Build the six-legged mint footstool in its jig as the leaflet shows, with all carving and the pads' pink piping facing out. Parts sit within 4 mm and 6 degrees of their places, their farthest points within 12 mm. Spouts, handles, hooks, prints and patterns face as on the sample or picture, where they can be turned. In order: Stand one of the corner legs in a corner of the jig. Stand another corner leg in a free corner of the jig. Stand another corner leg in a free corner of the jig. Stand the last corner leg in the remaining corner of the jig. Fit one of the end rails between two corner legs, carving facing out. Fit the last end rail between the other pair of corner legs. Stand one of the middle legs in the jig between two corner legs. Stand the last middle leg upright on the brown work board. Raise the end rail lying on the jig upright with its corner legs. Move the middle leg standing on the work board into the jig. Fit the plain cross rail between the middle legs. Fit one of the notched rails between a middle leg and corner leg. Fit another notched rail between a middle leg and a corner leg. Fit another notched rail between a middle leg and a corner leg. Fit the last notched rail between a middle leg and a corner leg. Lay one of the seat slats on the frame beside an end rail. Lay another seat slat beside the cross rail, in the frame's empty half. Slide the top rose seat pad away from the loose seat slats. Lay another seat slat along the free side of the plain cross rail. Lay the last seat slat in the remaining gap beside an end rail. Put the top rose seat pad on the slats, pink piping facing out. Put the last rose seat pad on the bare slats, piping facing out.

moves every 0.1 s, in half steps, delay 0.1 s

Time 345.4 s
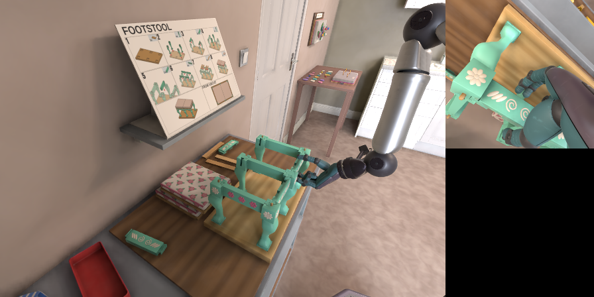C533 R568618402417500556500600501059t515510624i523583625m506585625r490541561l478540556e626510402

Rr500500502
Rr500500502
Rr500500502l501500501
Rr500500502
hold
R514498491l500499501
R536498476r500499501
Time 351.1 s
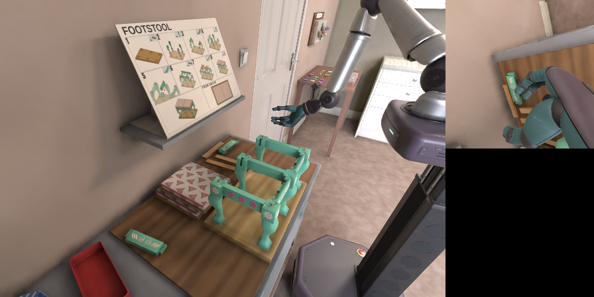C533 R561607485401509514514589543053t515513624i524581625m506581625r490540566l479539560e629494471

R464526521529466480500
R465526520528468482500
R465524520528468482500
R467522521529468480500
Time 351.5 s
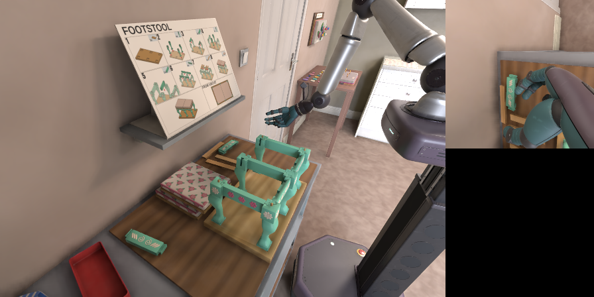C533 R556612488402517498513580558053t515513624i524581625m506581625r490540566l479539560e622497470

R465522520529466480500
R465524520529466480500
R465522520528466482500
R465522520528468482500
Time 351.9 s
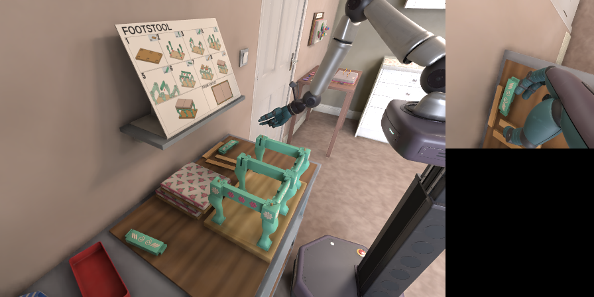C533 R549617491407531481507566575053t515513624i524581625m506581625r490540566l479539560e616500469

R467522518529468480500
R465522517530468482500
R465522517530466482500e460520485
R465522517528466482500
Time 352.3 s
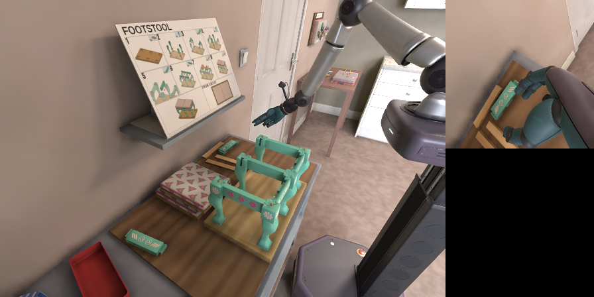C533 R544621494415543471499554584053t515513624i524581625m506581625r490540566l479539560e611503467

R465520517528466482500
R465522517529468480500
R467522516530468482500
R465522514530466482500
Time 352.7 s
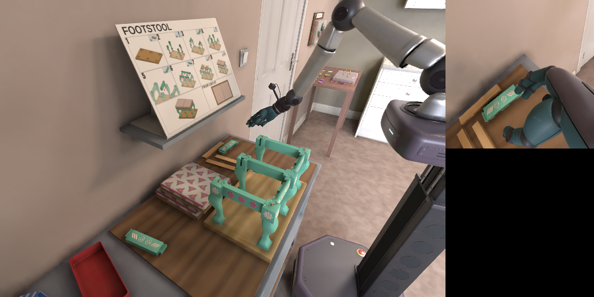C533 R538626497427557463486540591053t515513624i524581625m506581625r490540566l479539560e606507465

R465522514529466480500
R465524514528466482500
R467522516528468482500
R468524514529468483500
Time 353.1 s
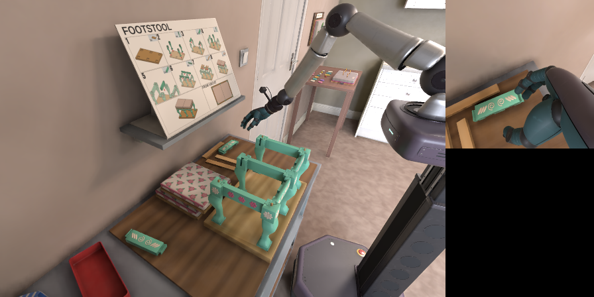C533 R532631500443573461469525592053t515513624i524581625m506581625r490540566l479539560e601511464

R468524514530468482500e467532483
R468526511530466482500e467534483
R466526510529466480500e468534482
R469526510529466480500e468536482
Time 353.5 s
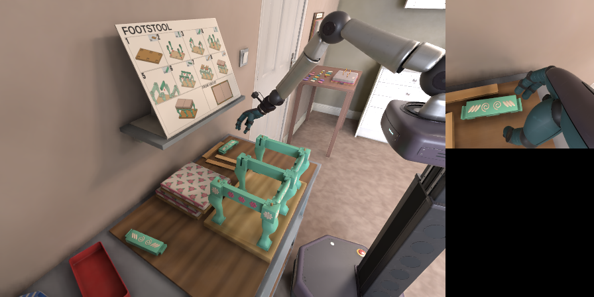C533 R527636502459584465453514587053t515513624i524581625m506581625r490540566l479539560e596516462

R471528511528468482500e465542479
R471530508529468483500
R472532510529468483500
R472532507529466483500
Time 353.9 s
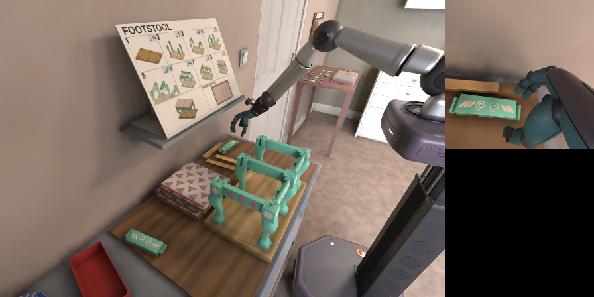C533 R522641505475593473438506578053t515513624i524581625m506581625r490540566l479539560e590523458

R476534505528468482500
R483534504525472485500
R489530501519478488500
R497520500512486492500
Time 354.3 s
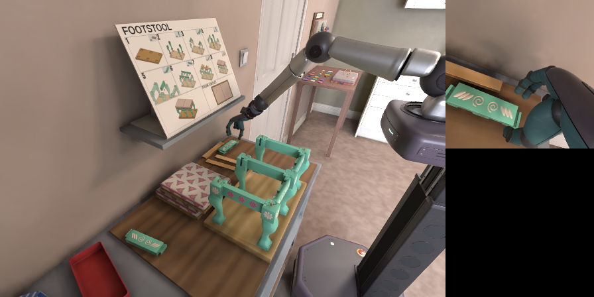C533 R518648506489598485424501566053t515513624i524581625m506581625r490540566l479539560e585531453

hold
hold
R501500499
hold
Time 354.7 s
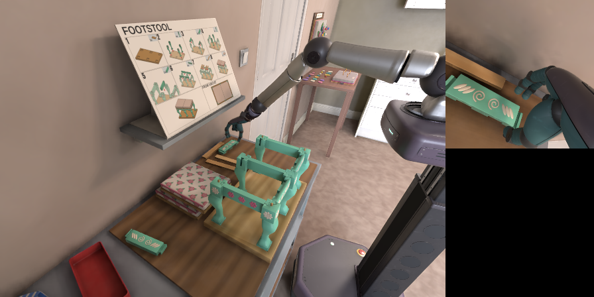C533 R518650507493599490421500561053t515513624i524581625m506581625r490540566l479539560e583534452

hold
R503512497
R503526497
R503538497
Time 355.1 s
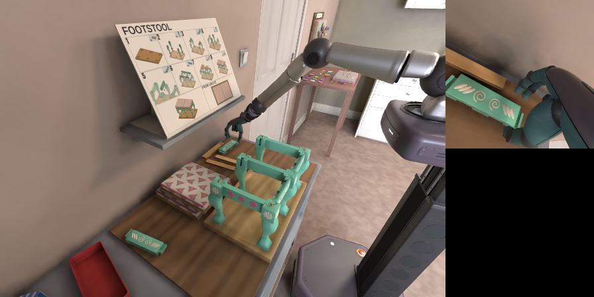C533 R517652506493599490421500561053t515513624i524581625m506581625r490540566l479539560e583534452

R501538499
R503524500
R503512500
hold
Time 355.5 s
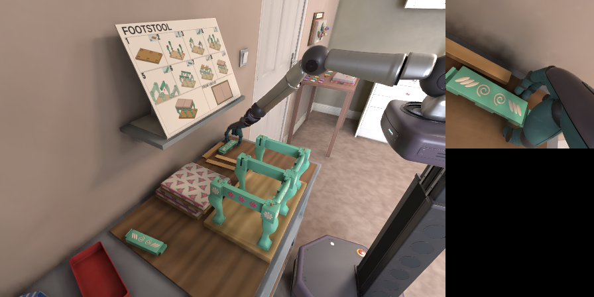C533 R517657506493599490421500561053t515513624i524581625m506581625r490540566l479539560e583540452

Rt500505500i500495500m500495500
hold
Rt500505500i500495500
Rt500504500i500495500m500495500
